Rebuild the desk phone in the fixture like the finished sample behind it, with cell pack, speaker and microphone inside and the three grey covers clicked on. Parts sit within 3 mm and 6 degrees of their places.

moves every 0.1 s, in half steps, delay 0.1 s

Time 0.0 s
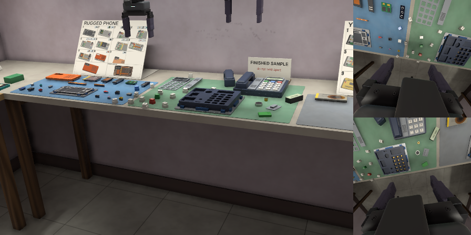C521 R556546574500600500591500458094e496499507 L461561620500600500591500458094e393496563

hold
B502497500
B507490500
B514481500
B521472500
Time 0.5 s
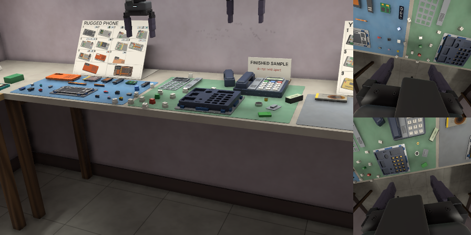C521 R559547574500600500591500459094e498499507 L464562621500600500591500458094e395496563

B527464500
B532458500
B536453499
B537450499
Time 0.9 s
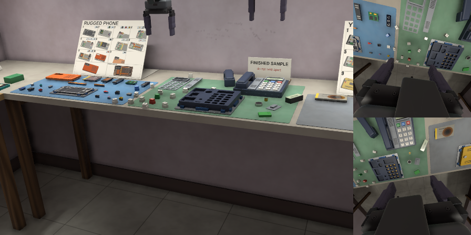C521 R583546580500600500591500458094e523499513 L489561626500600500591500458094e420496569

B538449500
B537451500
B535454500
B532458500
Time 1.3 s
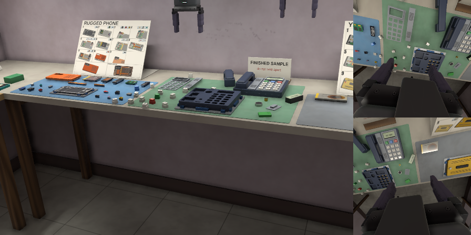C521 R611546586500600500591500458094e550499518 L517561632500600500591500458094e447496574

B527464500
B521471499
B515480500
B509489500
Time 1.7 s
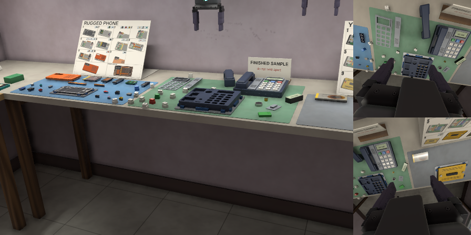C521 R627546589500600500591500458094e565499521 L532561635500600500591500458094e461496577

hold
hold
hold
hold
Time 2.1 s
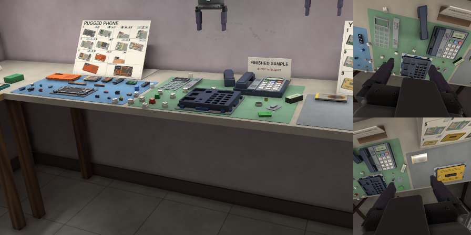C521 R628546589500600500591500458094e568499522 L534562636500600500591500458094e465496578

hold
hold
hold
R500506500 L500506500
R500516500e500516500 L500516500e500516500
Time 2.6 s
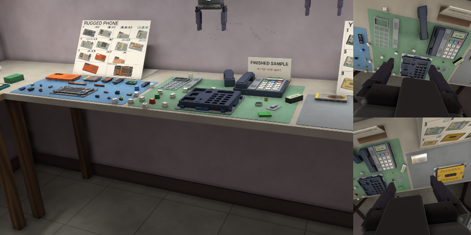C521 R628547589500600500591500458094e568499522 L534562636500600500591500458094e465496578

R500526500e500530500 L500526500e500530500
R500536500e500538500 L499536498e500538500
R500544500e500538500 L500544500e500538500
R500548500e500540500 L500548500e501540502
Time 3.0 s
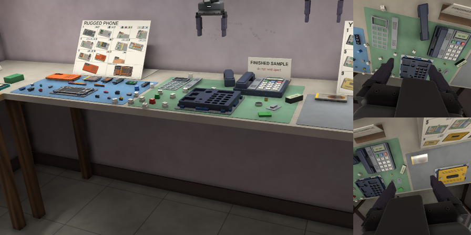C521 R628555589500600500591500458094e568506522 L534570636500600500591500458094e465504578

R500546500e500540500 L500546500e501540502
R500542500e500540500 L500542500e500540500
R500538500e500540500 L500538500e500540500
R500540500e500540500 L500540500e500540500
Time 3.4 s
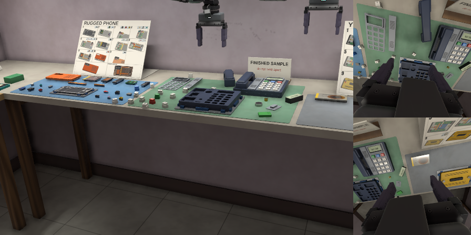C521 R628564589500600500591500458094e568513522 L534579636500600500591500458094e465511579

R500538500e500540500 L500538500e500540500
R500538500e500540500 L500538500e500540500
R500540500e500540500 L500540500e500540500
R500540500e500540500 L500540500e500540500
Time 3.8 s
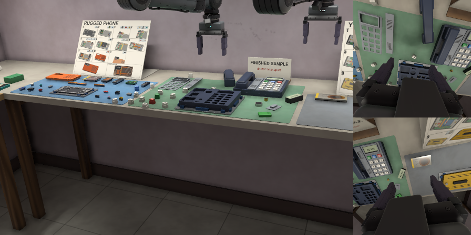C521 R628573589500600500591500458094e568522522 L534588636500600500591500458094e465520579

R500538500e500540500 L500538500e500540500
R500538500e500540500 L500536500e500540500
R500538500e500540500 L500538500e500540500
R500540500e500540500 L500542500e500540500
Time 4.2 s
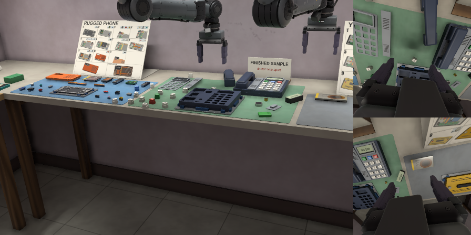C521 R628582589500600500591500458094e568531522 L534596636500600500591500458094e465529579

R500540500e500540500 L500542500e500540500
R500538500e500540500 L500538500e500540500
R500530500e500540500 L500530500e499540498
R500520500e500532500 L500520500e499534498
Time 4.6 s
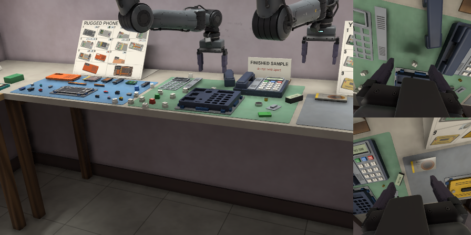C521 R628590589500600500591500458094e568540522 L534605636500600500591500458094e465538579

R500510500
hold
hold
hold
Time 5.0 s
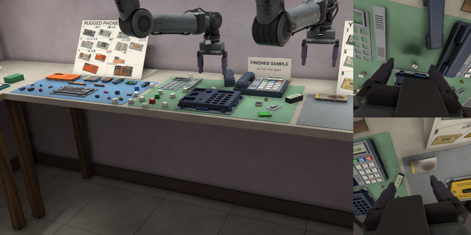C521 R628592589500600500591500458094e568544522 L534607636500600500591500458094e465542578

hold
R491504501 L492500498
R479512501500500500460 L476498496
R451528500500500500460 L444494489
R421542501500500500460 L414490482
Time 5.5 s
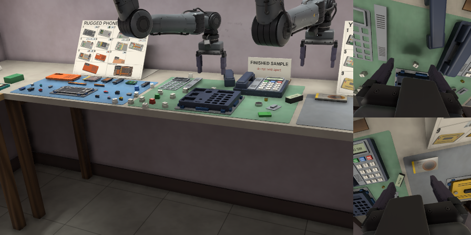C521 R626593589500600500591500458094e567545521 L532607636500600500591500458094e463542577

R402552501 L394488476
R398556502 L387486476
R397554504500500500460 L388486477
R397554504500500500461 L385486477
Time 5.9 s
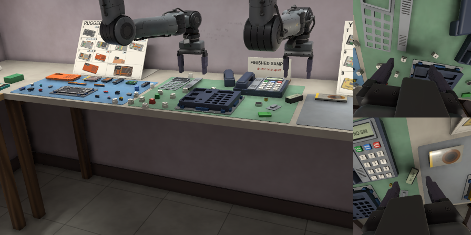C521 R606604590500600499591500458064e559546513 L510603631500600500591500458094e448546564

R403552503 L385490477
R416546500 L387496476
R444530501 L387498476
R473514502 L389500476
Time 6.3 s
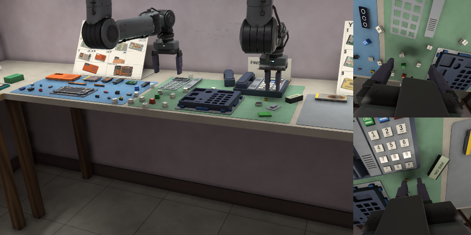C521 R585615590500600499591499458025e555546506 L484601625500600500591500458094e439545547

R491506501 L398502478
L409502481
L438500486
L469500495
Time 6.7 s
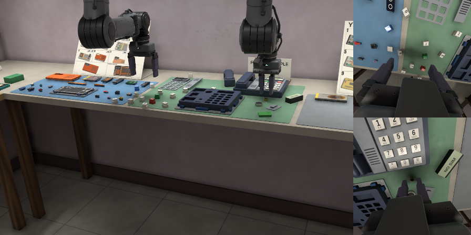C521 R581617590500600499591499458025e555546506 L459601620500600500591500458094e442540531

L488500500
hold
hold
hold
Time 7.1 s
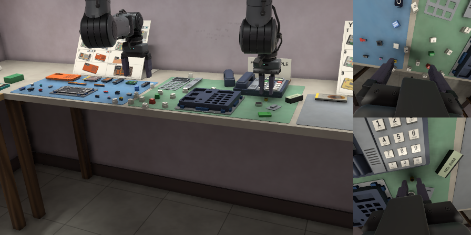C521 R581617590500600499591500458025e555546506 L456601619500600500591500458094e442540531

hold
R500512500
R500522500503500501500
R498526501
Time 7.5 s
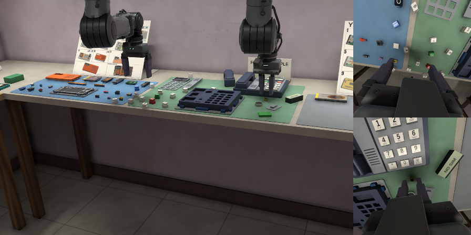C521 R581618590500600499591500458025e555546506 L456601619500600500591500458094e442540531

R499526498500500500500
R500514500
hold
R500500500
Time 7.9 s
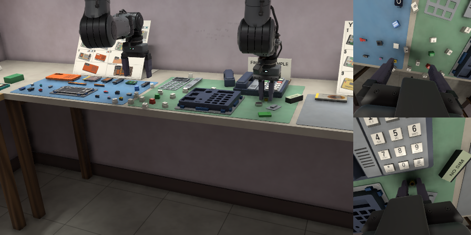C521 R581623590500600500591500458025e554546507 L456601619500600500591500458094e442540531

R500500500500500500484
hold
hold
hold
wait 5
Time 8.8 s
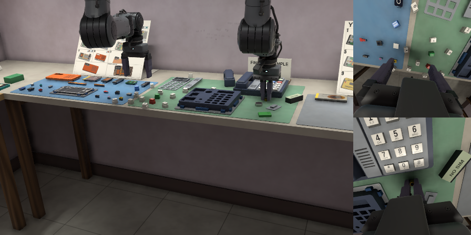C521 R581623590500600500591500458011e554546507 L457601619500600500591500458094e442540531

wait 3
R500496500
R498488501
R492474498
R479460496
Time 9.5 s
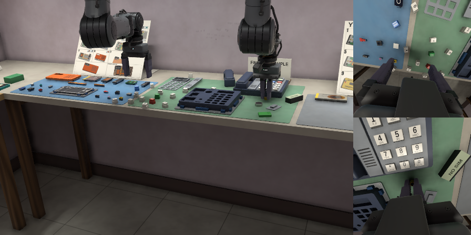C521 R581621590500600500591500458011e554546507 L457601619500600500591500458094e442540531

R447456495501500502500
R419462493504500502500
R399476492
R390488490503500501500
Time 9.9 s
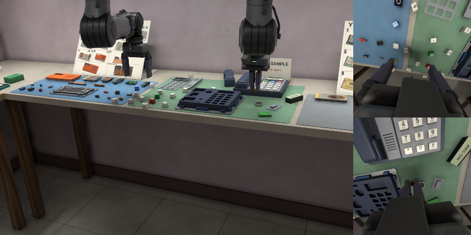C521 R567612589499600502591502458011e553545500 L456601619500600500591500458094e442540531

R389496491505500501500
R389500491507500503500
R387502492505500504500
R389502491504500502500
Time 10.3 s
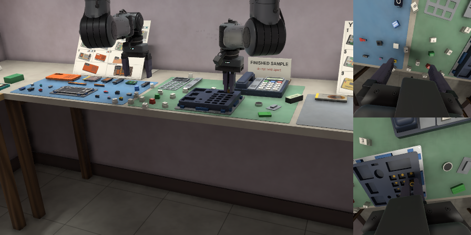C521 R542611587498600506591504458011e556545495 L457601619500600500591500458094e442540531

R397504493504500502500
R410506492504500502500
R438506494504500502500
R468506498
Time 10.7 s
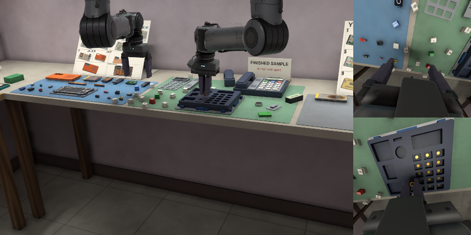C521 R520612585497600509591506458011e558545499 L456601619500600500591500458094e442540531

R488506500
R497508499
R500506500
hold
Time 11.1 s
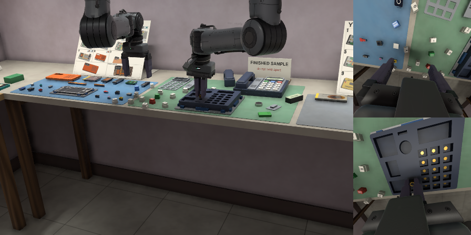C521 R518614584497600509591507458011e557545499 L456601619500600500591500458094e442540531

hold
hold
R500500500
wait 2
R499502498
R500504496
R500504496
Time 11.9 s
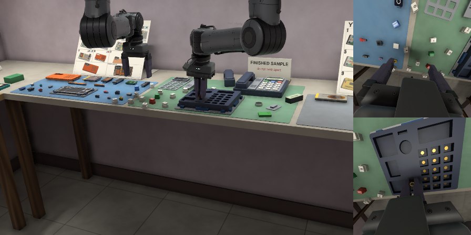C521 R518615584497599509591507458011e556545499 L457601619500600500591500458094e442540531

R499506498500498500500
R500506500
R502506499497500499500
R502508499488500496500
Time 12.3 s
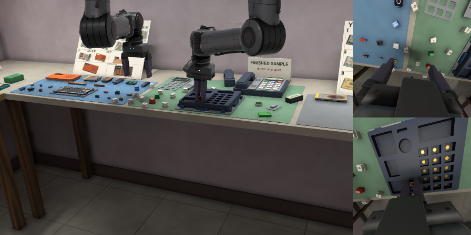C521 R518616584497600509591507459011e556545499 L457601619500600500591500458094e442540531

R500508500482500494500
R499506503488500496500
R498504501
hold
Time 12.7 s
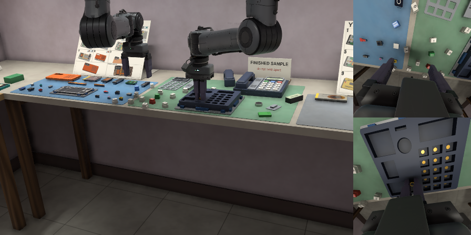C521 R518617584500600500591500459011e555546504 L457601619500600500591500458094e442540531

hold
R500500500
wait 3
R500500500500500500506
R500502500
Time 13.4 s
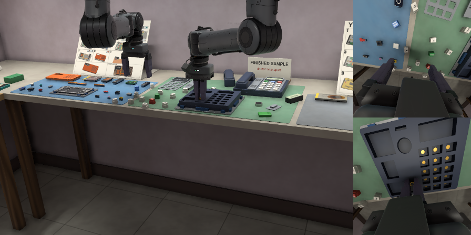C521 R518617584500600500591500459011e555546505 L457601619500600500591500458094e442540531

hold
hold
R500502500
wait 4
R506494499
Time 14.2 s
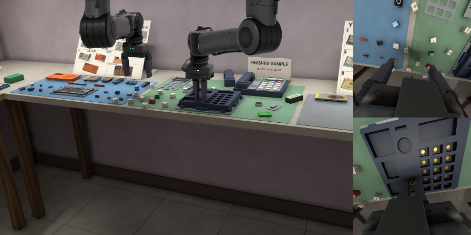C521 R518617584500600500591500459018e555546505 L457601619500600500591500458094e442540531

R520484497500500500522
R551482495
R581486490
R604494486
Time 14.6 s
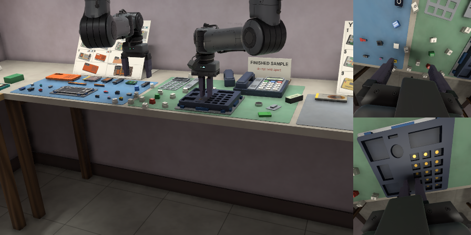C521 R529614583500600500591500459026e559545500 L456601620500600500591500458094e442540531

R615498488
R619500488
R619500488
R612504488
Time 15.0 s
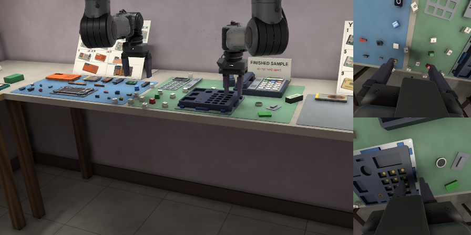C521 R555613580499600500591500459040e556544491 L457601619500600500591500458094e442540531

R600508491
R571516494
R539520495
R515514498
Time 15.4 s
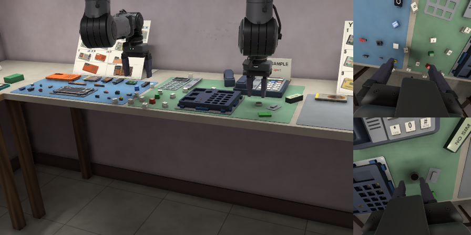C521 R570616579499600500591500459040e551544492 L457601619500600500591500458094e442540531

R504506500
hold
hold
hold
R501512502
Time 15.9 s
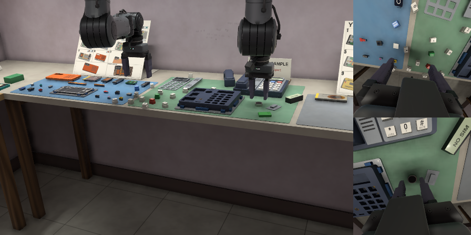C521 R572617578500600500591500459040e551544492 L457601619500600500591500458094e442540531

R501524502
R501526502
R501524502
R500516500
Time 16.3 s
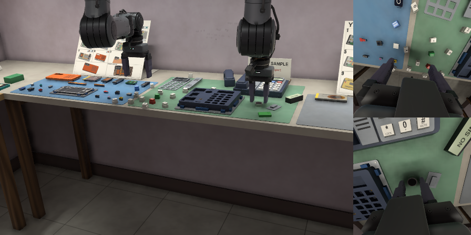C521 R572621579500600500591500459040e551544494 L456601619500600500591500458094e442540531

hold
hold
R500500500502500499483
hold
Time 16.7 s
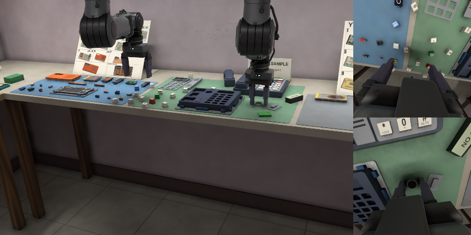C521 R572623579500600500591500459040e550544494 L456601619500600500591500458094e442540531

hold
hold
hold
hold
